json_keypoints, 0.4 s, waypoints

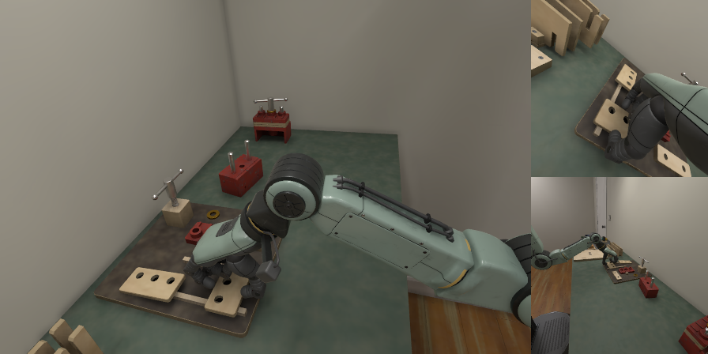R 608 55 848, 1 0 -100, 100 2 1, 31, tips 22 21 131, 21 90 132, 8 53 89, -13 49 79. Base. Camera 398 342 1302, 31 -78 -54, -94 -32 -9
{"arm": {"points": [607.3, 54.9, 968.2, 582.8, 54.4, 848.0, 633.9, 55.7, 848.4], "thumb": [21.6, 21.3, 131.5], "index": [21.5, 90.3, 132.2], "middle": [8.1, 52.8, 88.9], "ring": [-13.3, 48.6, 79.3]}, "base": [0.0, 0.0, 0.000]}

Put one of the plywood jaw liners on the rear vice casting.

{"arm": {"points": [607.2, 40.9, 995.7, 590.0, 40.2, 875.5, 626.1, 41.0, 875.8], "thumb": [22.4, 42.5, 126.5], "index": [24.5, 71.0, 125.2], "middle": [8.1, 52.9, 81.8], "ring": [-13.3, 48.6, 73.2]}, "base": [0.2, 0.0, 0.000]}
